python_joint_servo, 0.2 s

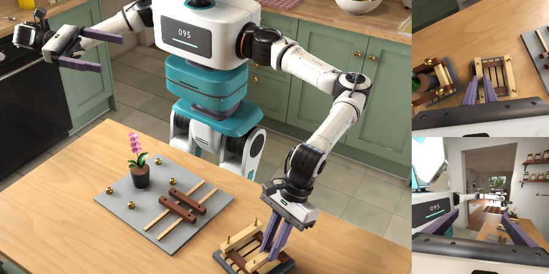R joints 63 37 -36 89 -36 82 -48, 412 -54 383, -37 93 -7, 93 35 -13, 128. L joints 83 79 -85 78 -85 69 -17, 513 547 82, 33 -9 -94, -25 -97 0, 17. Torso joints 398. Base. Camera 1130 837 952, -62 -48 -61, -61 80 -1
right.servo_j([1.103, 0.649, -0.631, 1.553, -0.635, 1.437, -0.831])
right.gripper.move(0.128)
left.servo_j([1.455, 1.383, -1.487, 1.359, -1.481, 1.198, -0.303])
left.gripper.move(0.017)
torso.move(0.398)
base.move(0.000, 0.000, 0.000)

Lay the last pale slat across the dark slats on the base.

left.servo_j([1.442, 1.382, -1.491, 1.357, -1.479, 1.181, -0.305])
left.gripper.move(0.000)
